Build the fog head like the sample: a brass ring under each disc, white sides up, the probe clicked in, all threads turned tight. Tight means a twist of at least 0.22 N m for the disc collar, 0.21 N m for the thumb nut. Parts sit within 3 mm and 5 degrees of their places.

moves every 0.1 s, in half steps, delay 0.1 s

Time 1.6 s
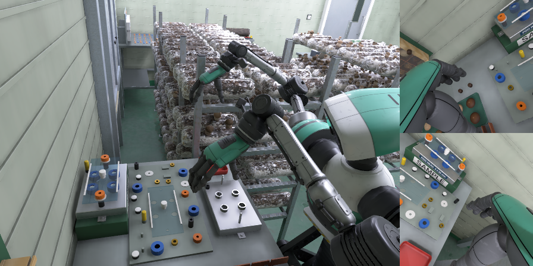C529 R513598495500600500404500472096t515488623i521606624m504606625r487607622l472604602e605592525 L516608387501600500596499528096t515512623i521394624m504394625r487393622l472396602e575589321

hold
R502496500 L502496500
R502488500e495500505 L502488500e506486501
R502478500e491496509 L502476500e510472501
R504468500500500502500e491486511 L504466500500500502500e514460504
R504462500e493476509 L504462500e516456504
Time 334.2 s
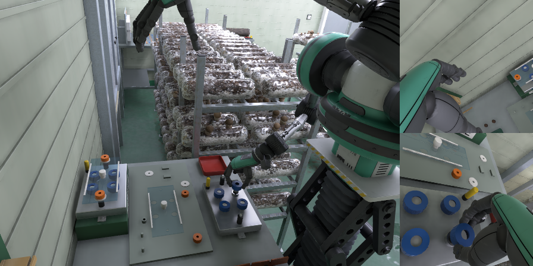C529 R545660446500600500405500533031t515523624i524569625m507569625r490543556l478541551e620608507 L486529396501600500597499522096t515512623i521394624m504394625r487393622l472396602e567510345

hold
R500500500
R498502500
R498506500
R498508498
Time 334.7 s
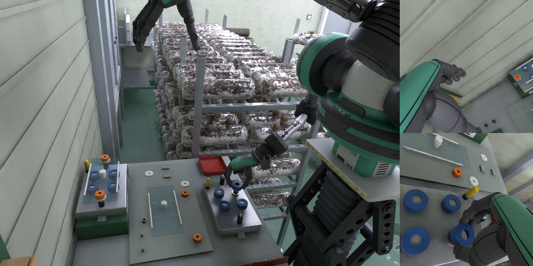C529 R545661446501600500406501533031t515523624i524569625m507569625r490543556l478541551e620608506 L486529396501600500597499522096t515512623i521394624m504394625r487393622l472396602e567510345

R498508498
R498508500
R500510500
R502510500
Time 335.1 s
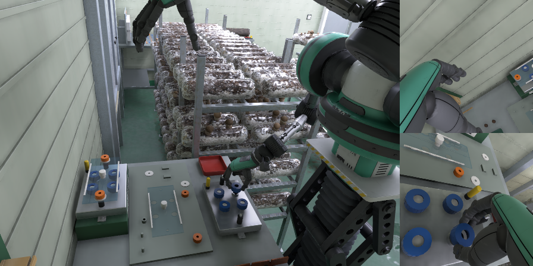C529 R544663446501600500405501533031t515523624i524569625m507569625r490543556l478541551e620608506 L485529396501600500597499522096t515512623i521394624m504394625r487393622l472396602e567510345

R502510500
R500510500
R500510500
R500506500
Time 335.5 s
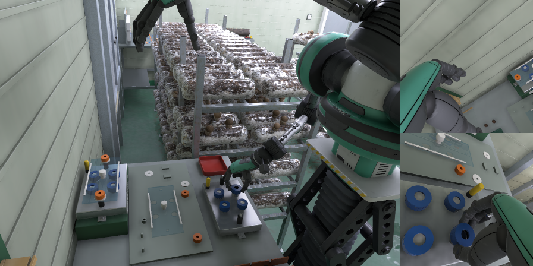C529 R544665446501600500405501533031t515523624i524569625m507569625r490543556l478541551e620608506 L486529396501600500597499522096t515512623i521394624m504394625r487393622l472396602e567510345

R500504500
R500502500
R500504500
R500506500
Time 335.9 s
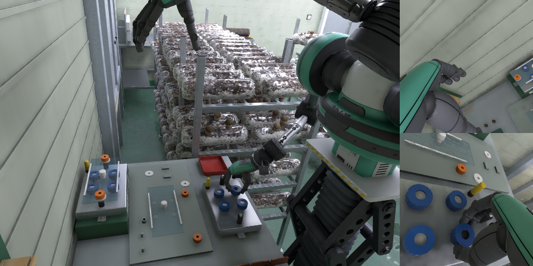C529 R544666446500600500405500533031t515523624i524568625m507569625r490543556l478541551e620608505 L486529396501600500597499522096t515512623i521394624m504394625r487393622l472396602e567510345

R500500500
hold
R500500500
hold
hold
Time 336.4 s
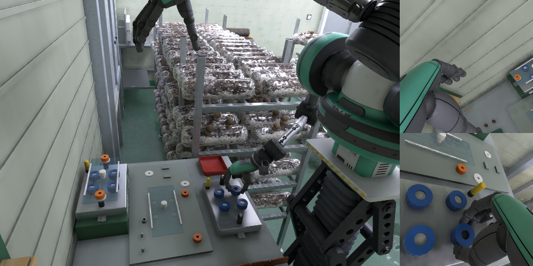C529 R544666446501600500405501533031t515523624i524568625m507569625r490543556l478541551e620608505 L486529396501600500597499522096t515512623i521394624m504394625r487393622l472396602e567510345

Rt502514497m499493498
R500500500500508500500
R500500502500546500500
R500500502500588500500
R498498502500612500500e512552354
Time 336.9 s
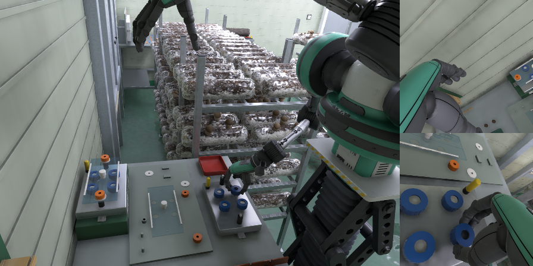C529 R544666446500600499427501568031t516523624i524568625m506568625r490543556l478541551e624614493 L486529396501600500597499522096t515512623i521394624m504394625r487393622l472396602e567510345

R498498500500608498500
R500498500500570498500
R500498500
R500498500500504500500
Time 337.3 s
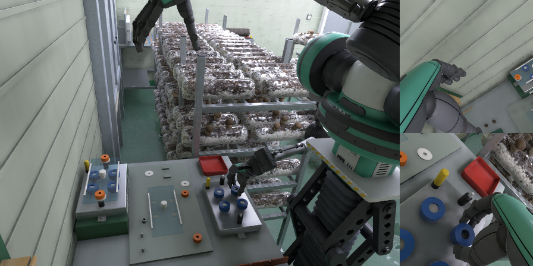C529 R544666446500600499461501592031t515523624i524569625m506569625r490543556l478541551e623619474 L485529396501600500597499522096t515512623i521394624m504394625r487393622l472396602e567510345

hold
R500498500500492500500t501510498i500496499m500495499
R498498502500452500500t500503500i500498500m500498500
R498500502500410502500t500499500i500501500m500501500e503472619
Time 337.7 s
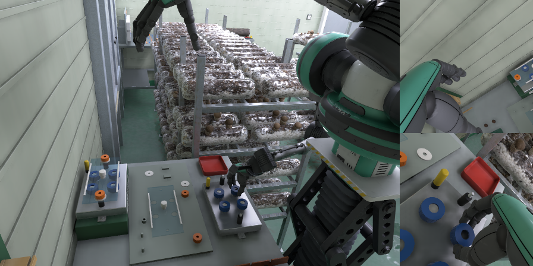C529 R544666446501600500442501581032t515522625i524569625m506569625r490543556l478541551e623618478 L486529396501600500597499522096t515512623i521394624m504394625r487393622l472396602e567510345

R498500500500388502500i500502500m500502500
R500500500500384502500t500499500i500503500m500503500e475438654
R500500500500382500500t499499500i500503500m500503500
R500500498500382500500t498498500m500503500
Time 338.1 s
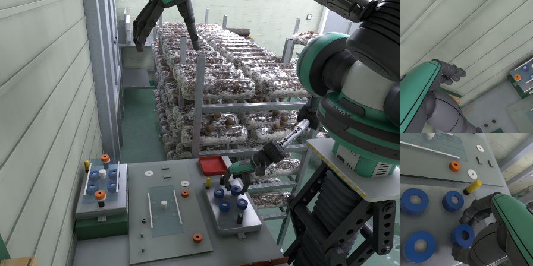C529 R544666446501600501403500523037t516520625i524571625m506572625r490543556l478541551e619607509 L486529396501600500597499522096t515512623i521394624m504394625r487393622l472396602e567510345

R502500498498382500500e407390627
R502500496498384500500t499499499i500501500
R502498496498386500500m500501500r500499502l500500502
R502500498498390500500i500502500r500497504l500499503
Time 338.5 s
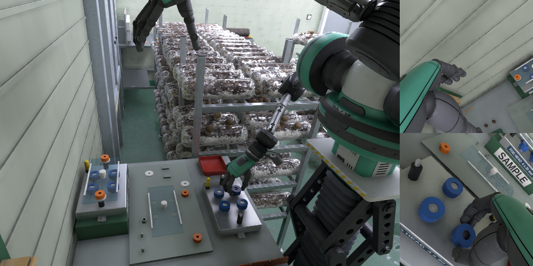C529 R544666445501600501418501443040t515518624i524573625m506574625r490542557l478541551e598585530 L486529396501600500597499522096t515512623i521394624m504394625r487393622l472396602e567510345

R500498504498406500500r500498506l501497504
R497498506498424500500t500501501r500499504l501498505
R498498502498436500500m501501500l500500503
R498498500498438500500r500500502l500500503
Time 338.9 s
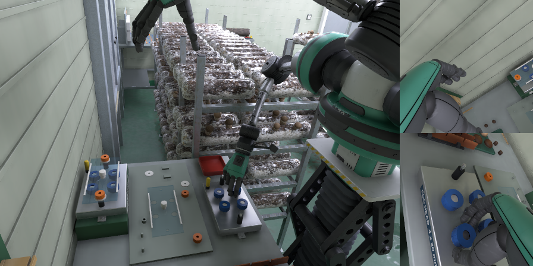C529 R544666446500600502463502407041t515519624i524574625m506574625r490540562l479539557e583573532 L485529396501600500597499522096t515512623i521394624m504394625r487393622l472396602e567510345

R500498500498436500500r500500502
R500500500498432500500r500500502
R500500498498428500500r500500502l500500502
R500498498498414500500r500500502
